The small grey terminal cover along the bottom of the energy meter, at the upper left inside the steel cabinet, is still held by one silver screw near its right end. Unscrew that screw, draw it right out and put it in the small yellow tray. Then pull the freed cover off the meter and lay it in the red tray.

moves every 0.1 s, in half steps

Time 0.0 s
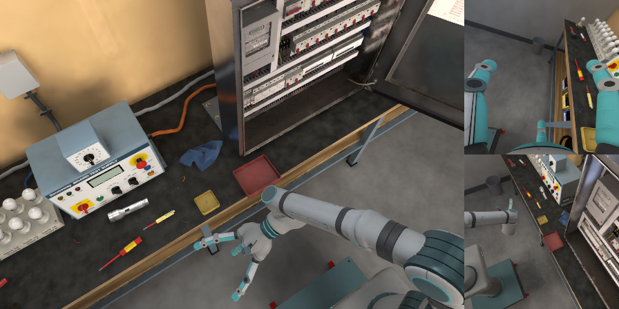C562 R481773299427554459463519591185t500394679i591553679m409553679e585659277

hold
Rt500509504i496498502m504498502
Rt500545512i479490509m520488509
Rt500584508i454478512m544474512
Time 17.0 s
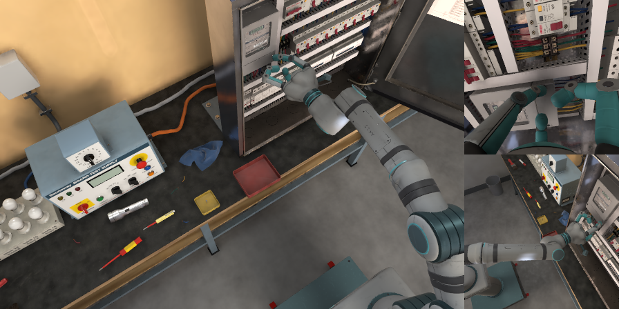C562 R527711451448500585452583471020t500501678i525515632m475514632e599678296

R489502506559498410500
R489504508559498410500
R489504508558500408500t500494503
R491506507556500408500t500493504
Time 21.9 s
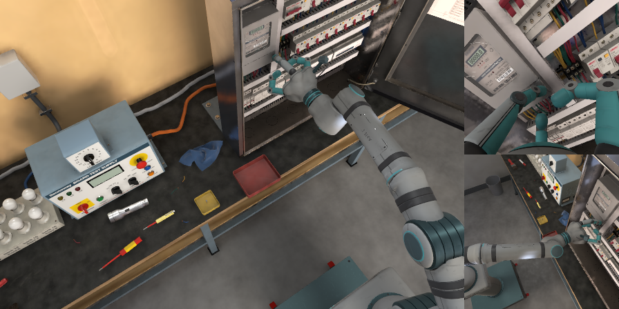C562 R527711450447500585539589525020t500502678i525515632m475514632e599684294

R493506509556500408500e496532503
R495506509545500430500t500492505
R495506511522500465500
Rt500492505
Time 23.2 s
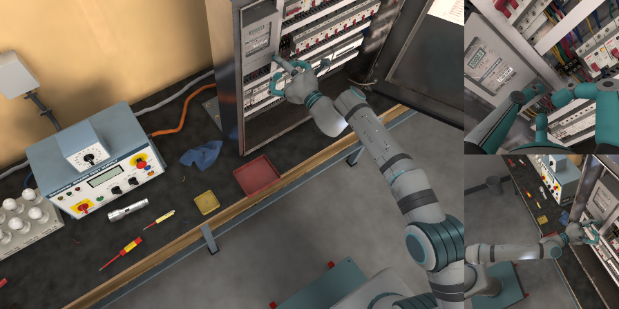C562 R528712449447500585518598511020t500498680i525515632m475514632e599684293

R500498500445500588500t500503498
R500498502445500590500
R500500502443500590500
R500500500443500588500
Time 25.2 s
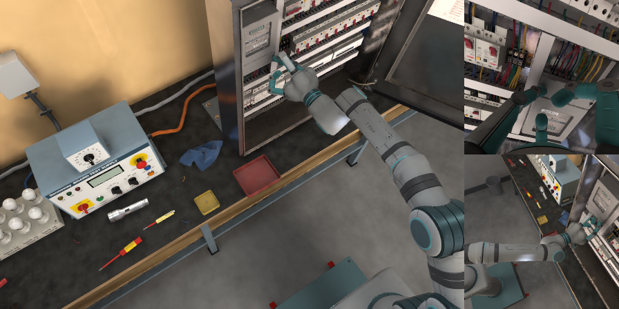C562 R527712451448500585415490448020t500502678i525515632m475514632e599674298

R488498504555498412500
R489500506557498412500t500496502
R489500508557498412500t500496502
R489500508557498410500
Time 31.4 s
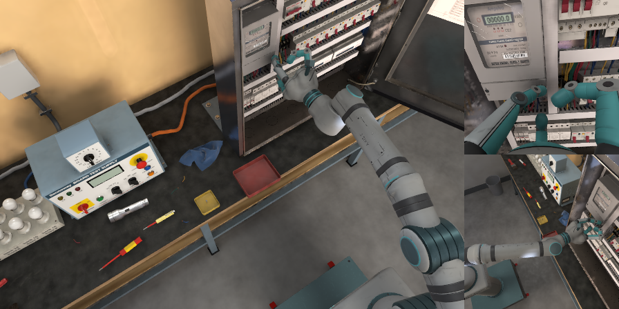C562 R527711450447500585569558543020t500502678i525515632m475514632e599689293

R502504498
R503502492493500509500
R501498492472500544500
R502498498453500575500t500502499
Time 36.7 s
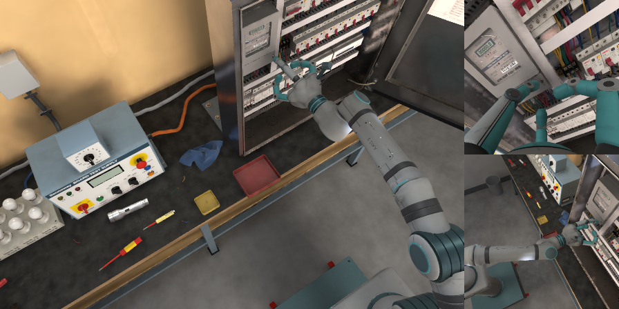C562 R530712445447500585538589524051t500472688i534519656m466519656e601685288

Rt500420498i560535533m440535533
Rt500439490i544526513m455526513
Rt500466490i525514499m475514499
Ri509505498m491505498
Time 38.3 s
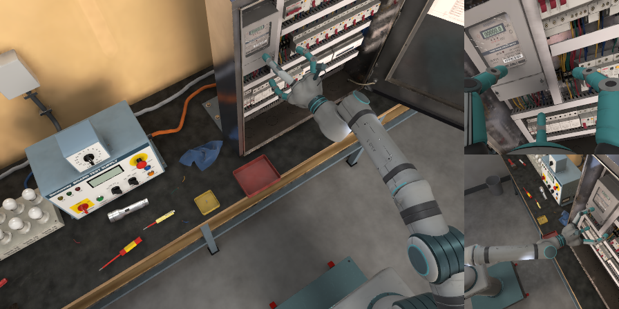C562 R530712445447500585560571537137t500417679i566538679m434538679e601687287

R500496500522500467500t500508500i490494500m510495500
R500502500522500467500t500508500i490494500m510495500
R500500502524500465500t500509500i490494500m510494500
R498498502523500463500t500509500i490494500m510494500e498502502
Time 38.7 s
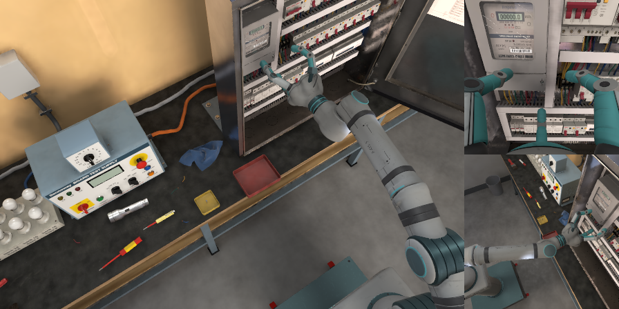C562 R530712445447500585576545547111t500428679i553530679m446531679e600690287

R497498504523500463500t500509500i489494500m510494500e499498504
R497500504525500460500t500509500i489494500m511494500e499502504
R497500506525500460500t500511500i489494497m511494498e499502506
R497498506525500462500t500512500i489494490m511494492e497506506
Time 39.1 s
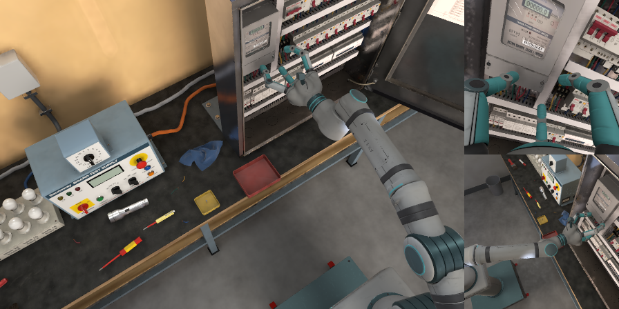C562 R529711446447500585584511552082t500441679i540523677m459524678e600690288

R495500509523500463500t500512499i490494487m510494487
R493500509522500465500t500513498i490494486m511494485
R493500509522500467500t500512492i490495491m510494490e495502511
R493502511520500467500t500511489i491495495m509494494e495502511
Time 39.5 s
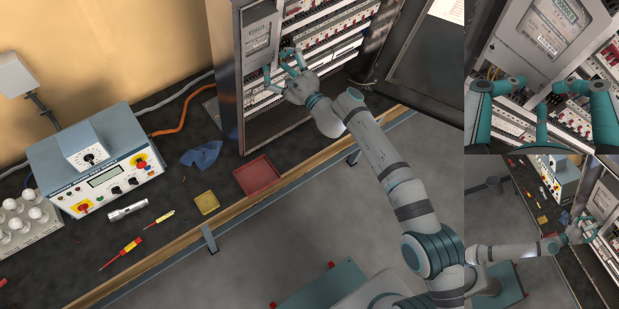C562 R528712448447500585583478552050t500458674i526515662m473516662e599691290

R493500511518500471500t500511486i491495498m508495498e495508511
R491498511517500476500t500512489i491494499m510494499e495512511
R492500513513500478500t500510494i496497500m504498500
R492498513512500480500t500507498i496498500m504498500
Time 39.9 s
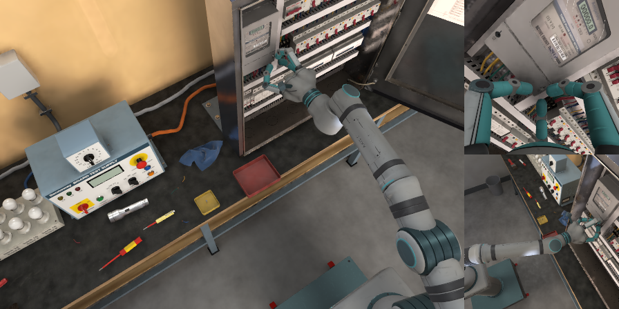C562 R526712451447500585577457548027t500472661i518510661m482510661e598693293

R492500513510500487500t500505500m503499500
R493500511507500491500t500504500i498499500
R495500509503500494500t500506500
R495496509t500506500
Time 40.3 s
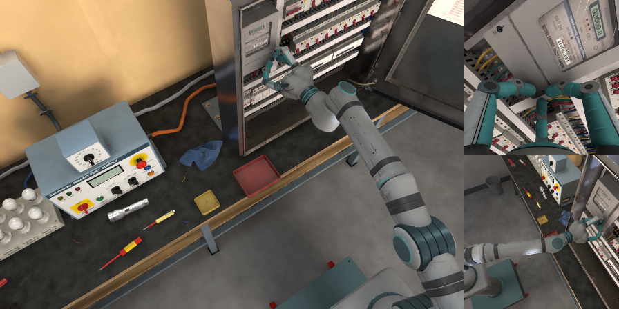C562 R525711454447500585573450546019t500478661i516509661m485509661e597695295

R497502506t500505500
R499500504t500502498i496498497m504497497
R498498502t500501500i499500500m500499500
Ri501500500
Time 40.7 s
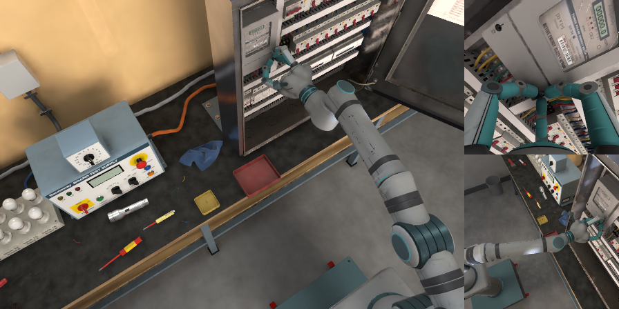C562 R524712454447500585573450546014t500482660i514508660m486508660e596695296

hold
Ri501500501m499501501
Rt500504500i497499501m503499501
Rt500505500i496498500m504498500
Rt500505500i496498500m505497500
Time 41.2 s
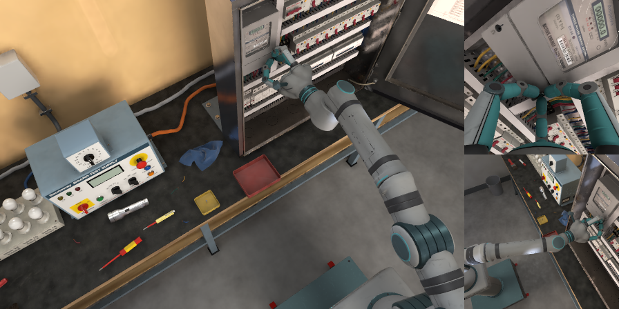C562 R524712454447500585573450546011t500485661i513508661m487508661e596695296

Rt500505500i496497500m505497500
Rt500505500i496497500m505497500
Rt500505500i496497500m505497500
Rt500505500i495498500m500500499
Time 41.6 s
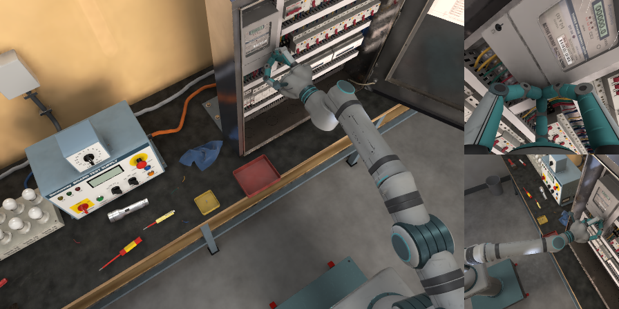C562 R524712454447500585573450546001t500490662i510505662m491505662e597695296

Rt500502498i497499497m503498497
Rt500503496i496497495m505497495
R500500502i496497495
R502500498
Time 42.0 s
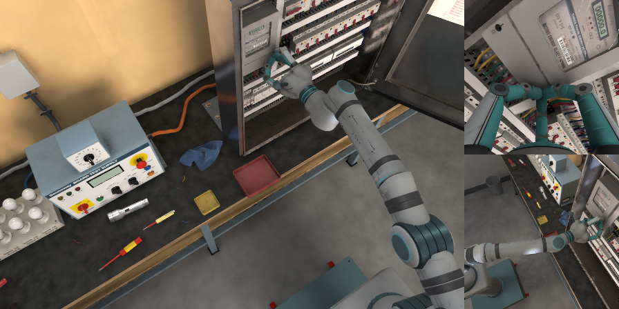C562 R524712454447500585573450546000t500491661i509505661m491505661e597695296

R505500491t500504497i495497496m506496496
R508500487i494497495m507496495
R510500485
R512500482
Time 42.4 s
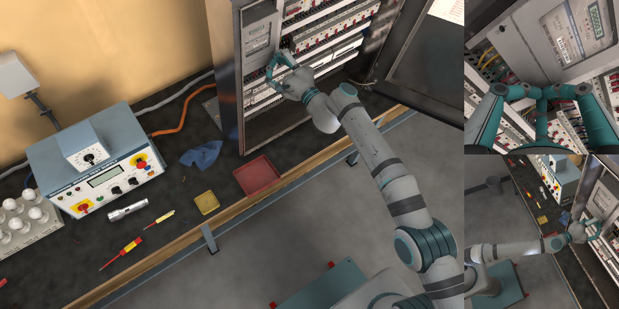C562 R526712452447500585573450546000t500491661i509505661m491505661e598694294

R514498480e510488481
R513500478e509484479
R515498476e509482477
R515498476e511480476
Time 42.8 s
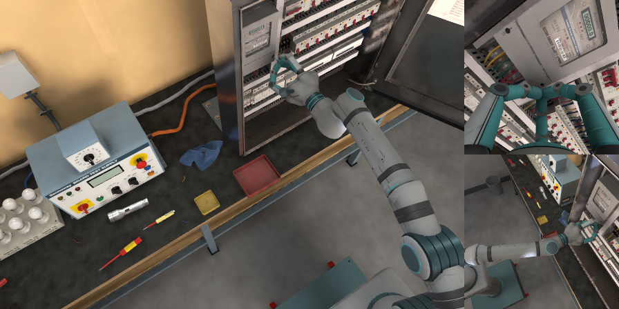C562 R529712447447500585574450546000t500491661i509505661m491505661e600692289

R512500480e508482483
R507500489e505486489
R503498496
hold
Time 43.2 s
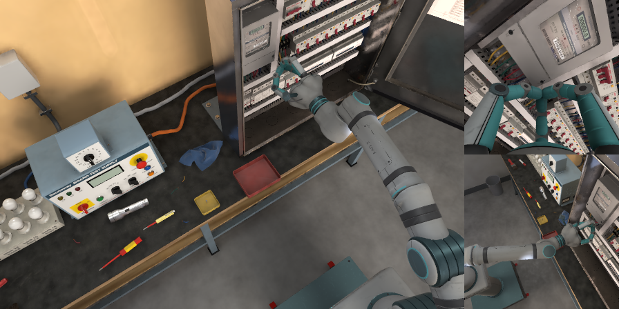C562 R531712444447500585574450546000t500491661i509505661m491505661e601689286

hold
hold
R505500493
R510502483e506488483
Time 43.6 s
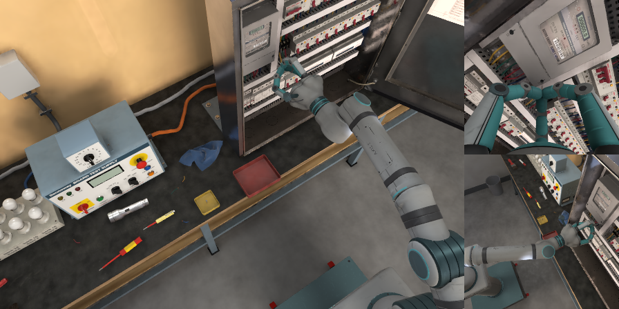C562 R531712443447500585573450546000t500491661i509505661m491505661e601689286

R513508464498498500500e510478470
R511518446496494499500
R493536434493486495500
R473558431489478491500t500505496m508496494
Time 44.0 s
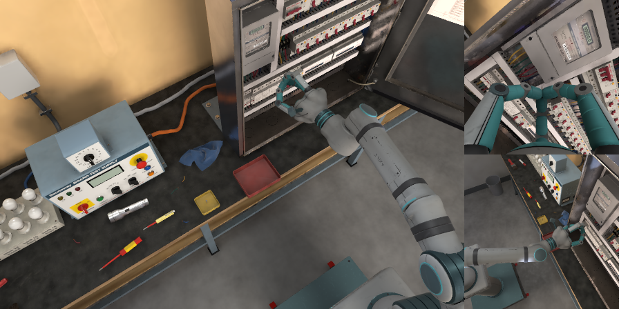C562 R531718430441505581569450553000t500491661i509505661m491505661e603684278

R459570431484474488500i493496494m508495493
R449576432482472486500t500506495i492496493m509495492
R445578433480470484500
R443580435480470483500
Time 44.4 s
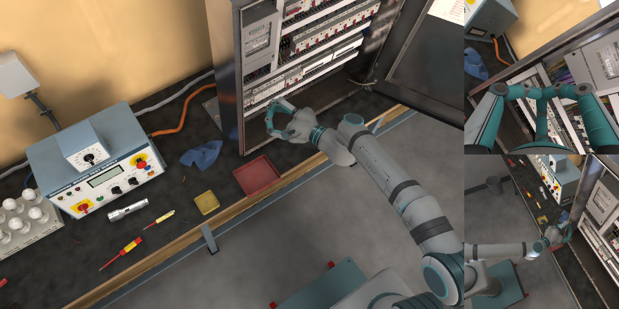C562 R520735415427521565550452572000t500491661i509505661m491505661e602680276

R443580437479470481500
R442580439477470479500t500505496i493496495m508495494
R440578441477472475500i494497495m507496494
R440578441478474473500t500504497i494497496m507496495
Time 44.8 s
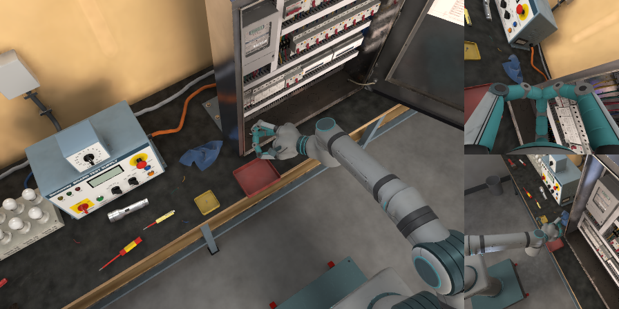C562 R506754401421544543525459588000t500491661i509505661m491505661e598677282

R438578444480476472500t500505496i494497495m508496494
R434578446482476470500t500504497i494497496m507496495
R433580448483478466500m507496494
R433580450485480466500t500505496
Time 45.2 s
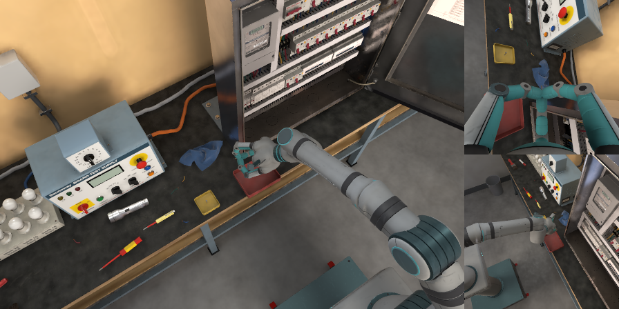C562 R492773388428566522501469595000t500491661i509505661m491505662e588677289

R431578451489482463500m507496495
R429578451491484463500i494497495m507496494
R430578455495488464500i493497495m508495494
R432578460502490466500i494497496m507496495
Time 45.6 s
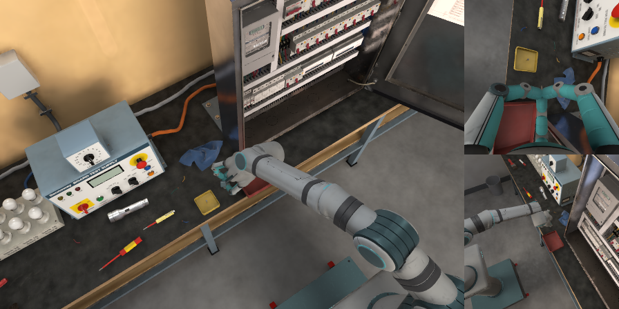C562 R477791378448585510482477596000t500491661i509505661m491505662e572682294

R438570472503492473500i493497495m507496494
R447562483502496484500i493497494m508495493
R459552495503498492500i493497495m507496494
R468542502t500506495i493497494m508495493
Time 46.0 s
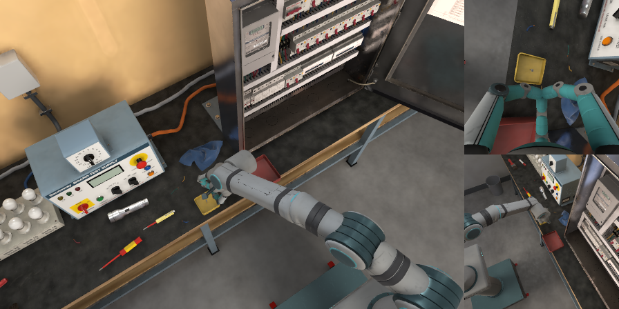C562 R466805375458590510476479595000t500491661i509505661m491505662e559691296

R480526505t500504497i494498496m507496495
R490514503
R496504503t500504496
hold
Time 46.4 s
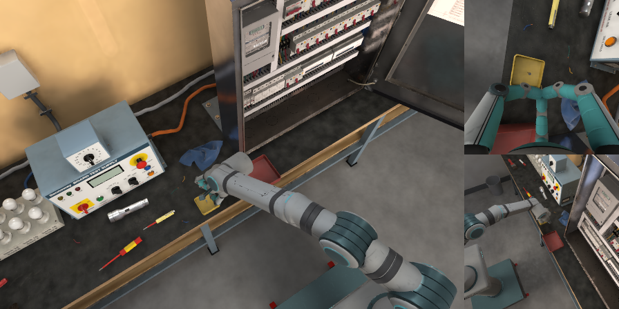C562 R464808375458590510476478595000t500491661i509505661m491505662e556695298

hold
hold
R500500500
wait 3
R500504500
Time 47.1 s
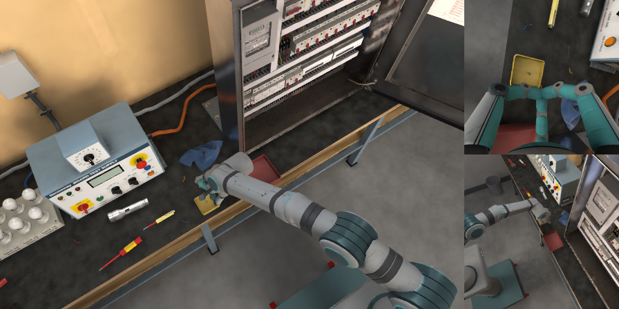C562 R464808375458590510476478595000t500491661i509505661m492505662e556695298

R500510498
R500520498
R500530498
R502534498
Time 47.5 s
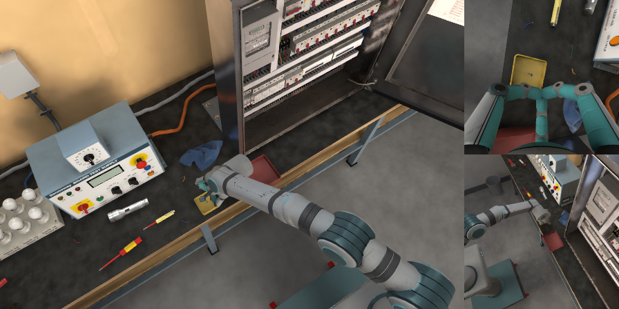C562 R464812375458590510476478595000t500491661i509505661m492505662e555697298

R502532498
R500526500
R500522500
R500516500
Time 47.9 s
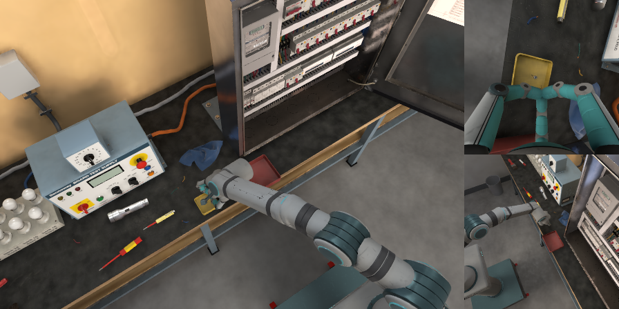C562 R464818375458590510476478595000t500491661i509505661m492505662e554700299

R500510500
R500504500
R500504500
hold
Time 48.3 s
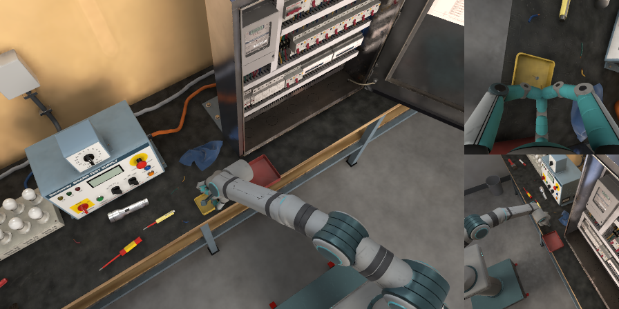C562 R464820375458590510476478595000t500491661i509505661m492505662e554701300

hold
R500498500
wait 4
Rt500502498i497499498m503498497
Rt500499500i499500500m501500500
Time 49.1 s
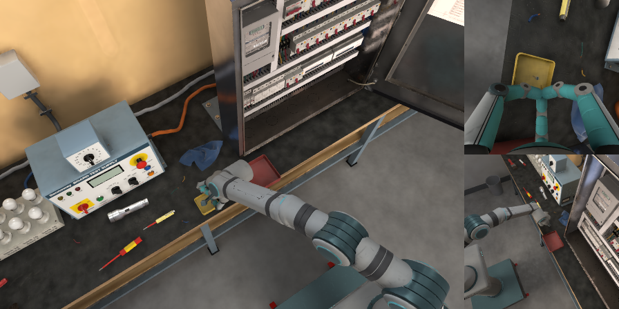C562 R464820375458590510476478595000t500491661i509505661m492505662e554701300

Rt500498500i502501500m498501500
Rt500495500i505503500m495503500
Rt500492500i507504500m493504500
Ri505503500m494503500
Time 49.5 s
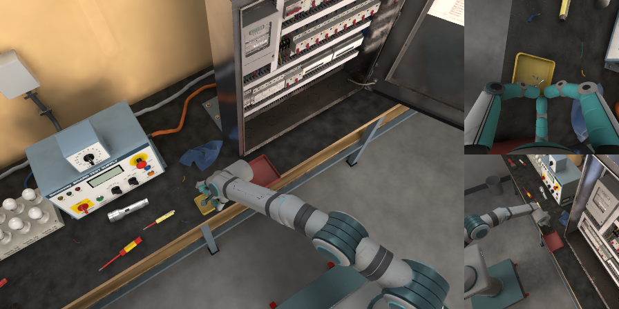C562 R464820375458590510476478595013t500484661i514508661m486508661e554701300

hold
hold
R500496500
R500488500
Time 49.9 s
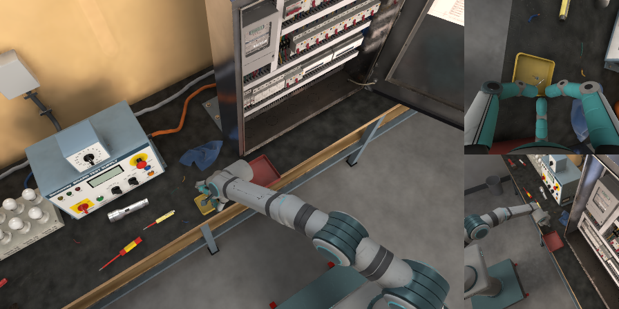C562 R464820375458590510476478595017t500481661i516509661m484509662e554700300

R502478500
R506466499
R512458498
R520452495
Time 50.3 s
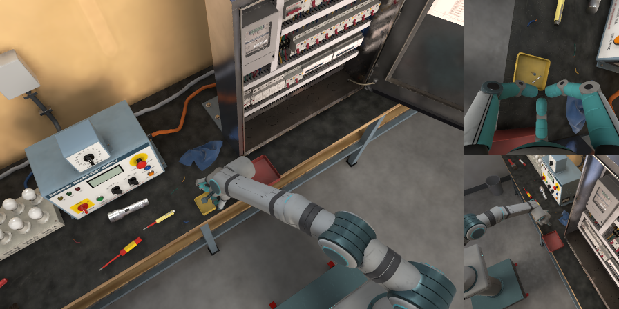C562 R466812374457590510476478595017t500481661i516509661m484509662e556696298

R520456495
R514464496
R510478497
hold
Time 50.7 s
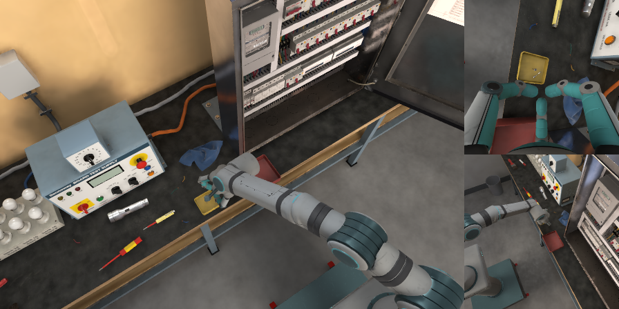C562 R469805374457590510476478595017t500481661i516509661m484509662e560690296

hold
hold
hold
R506492503502502502500t500489500i510506500m490506500
R515478506504506503500t500483505i520512511m480512511
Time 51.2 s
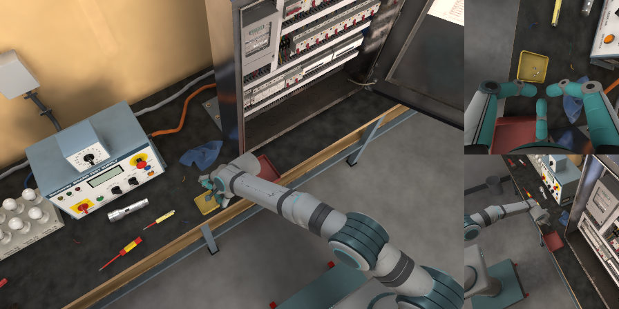C562 R470804374457589512478477595029t500475661i521512662m479512662e560690296

R532454512509512509500t500470517i525514515m475514515e539468475
R547436518516516512500t500465516i532518514m468518514
R555422521518520516500t500460510i533519507m467519507
R559420520520522517500t500465502i535520503m466520503
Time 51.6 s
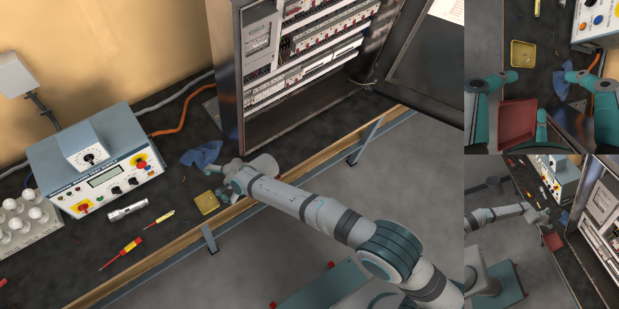C562 R480789379450582528493464593119t500430680i559534679m440534679e572680288

R561416522521522519500t500462500i534519501m467519501
R564412526523522523500t500474500i524514500m476514500
R566410528523522525500t500485500i515509499m485509499
R566410530523520525500t500492499
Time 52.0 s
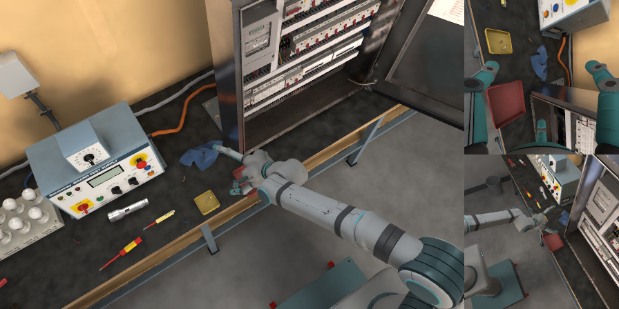C562 R494768385443565550516449585185t500398680i591552679m410552679e587670276

R565408534524520527500t500494499e555466458
R563410536524520529500t500497499e546470464
R563410538524518531500e542482466
R564410540524518531500t500501500e536494469
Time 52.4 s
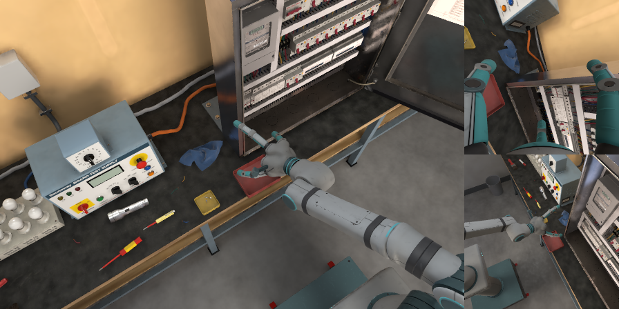C562 R508747393439541568540442571185t500394678i592553679m409553679e598665267

R560412543524516531500
R558410545526516531500
R556412545524514531500
R555408547526512531500
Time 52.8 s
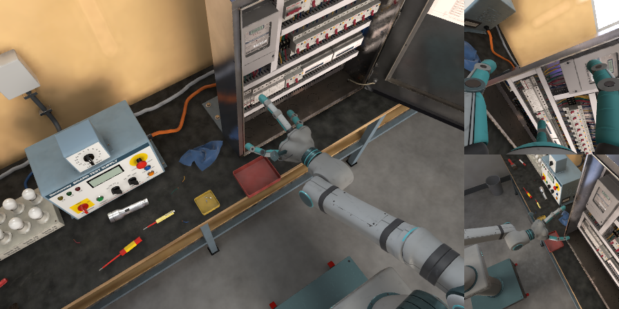C562 R520726403441513580561442554185t500394678i592553679m409553679e604665263

R555410547527512533500
R553412550527510533500
R545416551526508529500
R537424552523506525500
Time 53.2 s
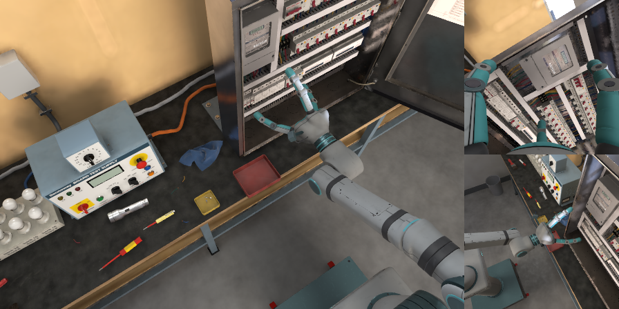C562 R532706413446484583576449540185t500394678i592553679m409553679e603666265

R520448548519504520500
R502472546511502511500
R491488536505502505500
R490494519
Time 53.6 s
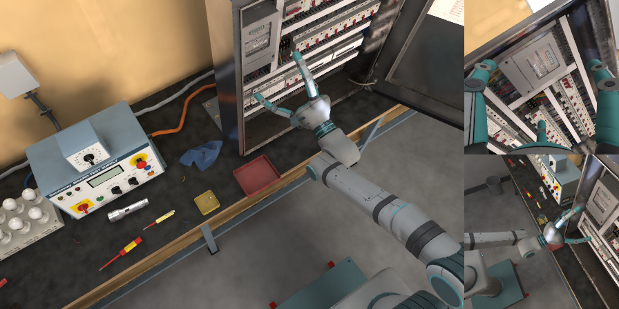C562 R532699422449474582581452535185t500394678i592553679m409553679e599668273

R493500509
hold
R500500500
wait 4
R499500504
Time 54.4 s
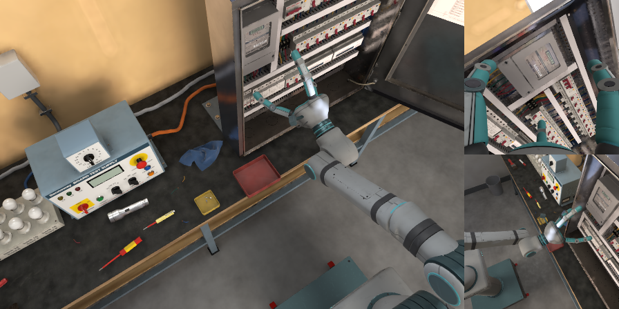C562 R532699423449474582581452535185t500394678i592553679m409553679e598669274

R493500511
R485500524
R478500535
R473500542
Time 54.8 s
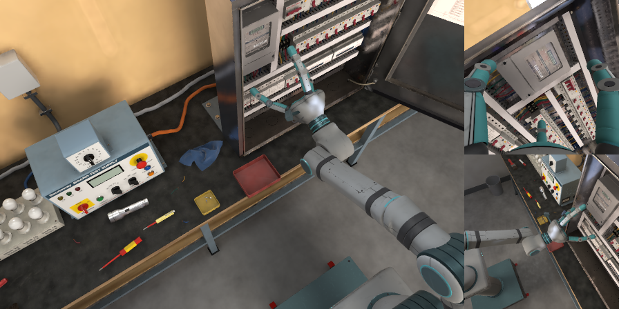C562 R529699428449474582581452535185t500394678i592553679m409553679e596670279

R469500542
R466500533
R465500523
R464500517
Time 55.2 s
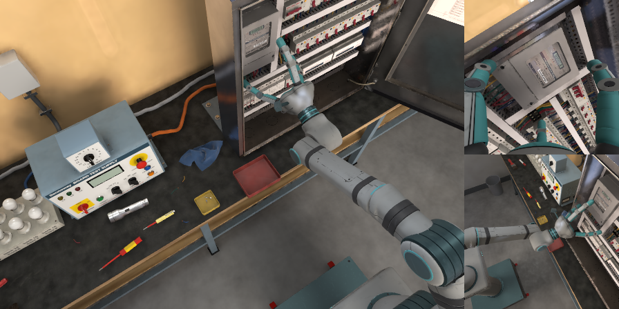C562 R521699435449474582581452535185t500394678i592553679m409553679e591673286

R468500516
R474498518
R478500517
R484500516
